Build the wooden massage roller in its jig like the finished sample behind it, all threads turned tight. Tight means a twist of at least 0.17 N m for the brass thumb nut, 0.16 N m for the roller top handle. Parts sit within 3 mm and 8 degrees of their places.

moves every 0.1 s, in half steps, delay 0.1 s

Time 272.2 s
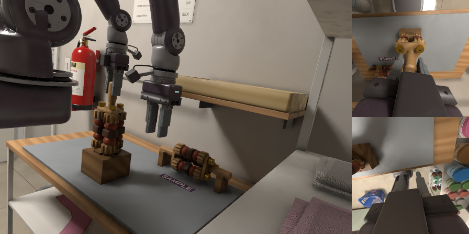C510 R494541399500600501578501437031e471420377 L451524449501600500433500574038e405420427

L499496498500416500500
L499496498502396499500
L499498498502384499500
L496498498500382500500
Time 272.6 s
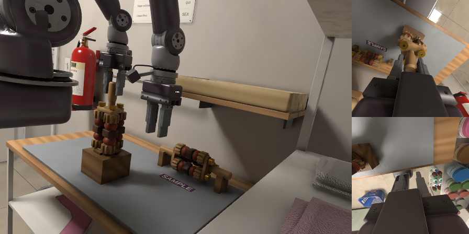C510 R494541399500600501578501437031e471420377 L452524449501600500402501519038e405420427

L497498499500384500500
L497498499500384500500
L499498498500384500500
L497498499500384500500
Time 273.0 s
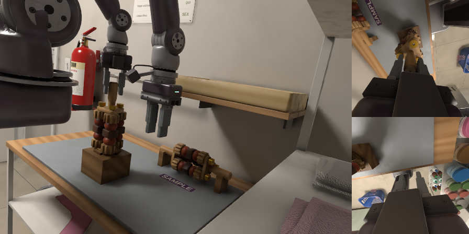C510 R494541399500600501578501437031e471420377 L452524449501600500421501439038e405420427

L497498499500384500500
L496498498500382500500
L498498497500384500500
L499500498500384500500
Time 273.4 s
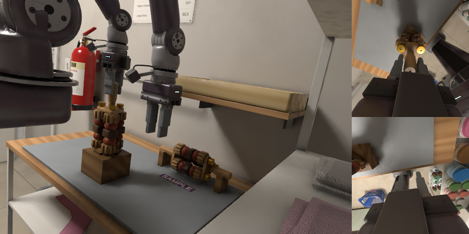C510 R494541399500600501578501437031e471420377 L452524449501600500492500400038e405420427

L497500499500384500500
L497498499500384500500
L497498499500384500500
L497498499500384500500
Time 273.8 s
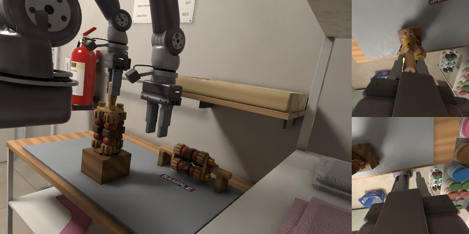C510 R494541399500600501578501437031e471420377 L452524449501600500568500427038e405420427

L497498499500382500500
L499498498502384499500
L498498497502382499500
L496498498500384500500
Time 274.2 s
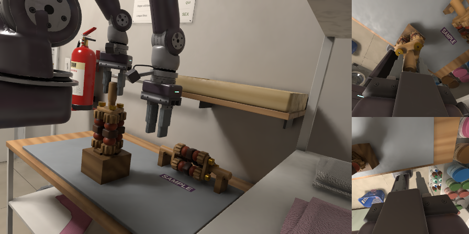C510 R494541399500600501578501437031e471420377 L452524449501600500600499503038e405420427

L497498499500384500500
L497498499500384500500
L499498498500384500500
L497498499502390499500
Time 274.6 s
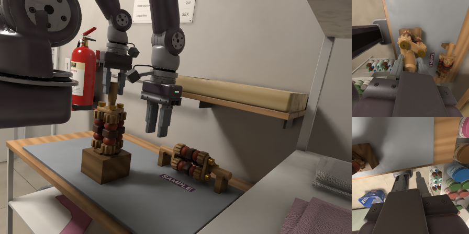C510 R494541399500600501578501437031e471420377 L452524449500600500565500576038e405420427

L497498499502430499500
L496498498500472500500
hold
hold
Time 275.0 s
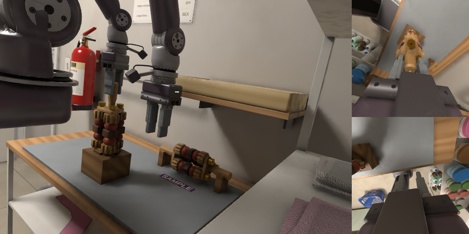C510 R494541399500600501578501437031e471420377 L452524448500600500528500596038e405420427

L499500498500506500487
L499500498500516500500
L497498499502536499500
L497498499501558497500
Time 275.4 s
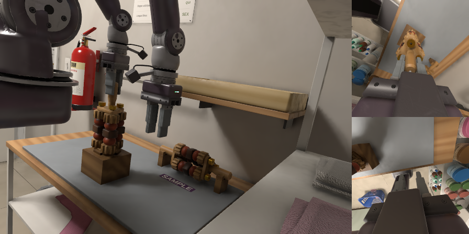C510 R494541399500600501578501437031e471420377 L452524449500600500535500594029e405420427

L497498499500586500500
L497498499500606500495
L497498499500616500500
L497498499500616500500
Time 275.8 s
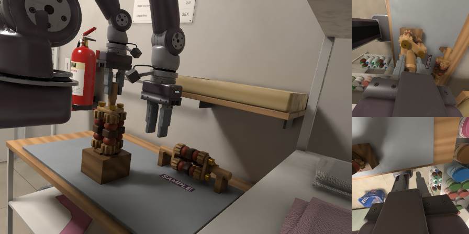C510 R494541399500600501578501437031e471420377 L452524448501600500585499553029e405420427

L499498498500618500500
L499498498500616500500
L497498499500618500500
L497498499500618500500
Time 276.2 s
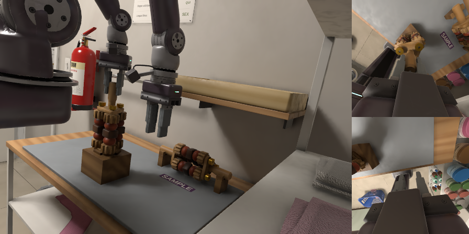C510 R494541399500600501578501437031e471420377 L452524448501600500596499473029e405420427

L500498500500618500500
L500498500500618500500
L499498498500616500500
L497498499500616500500
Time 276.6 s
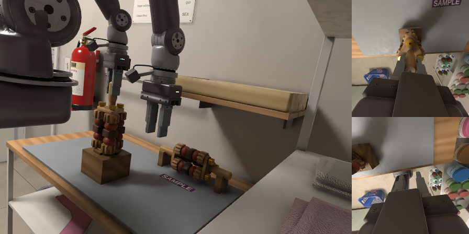C510 R494541399500600501578501437031e471420377 L452524449501600500543500410029e405420427

L499498498500618500500
L499498498500618500500
L499498498500618500500
L497500499499618498500
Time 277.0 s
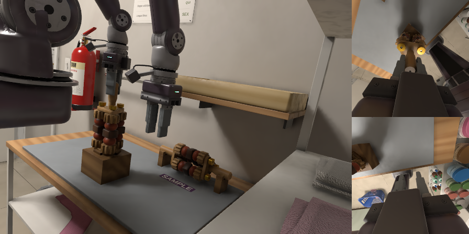C510 R494541399500600501578500437031e471420377 L452524449501600500461501408029e405420427

L497500499499616498500
L498498497500616500500
L499498498500616500500
L499498498500618500500
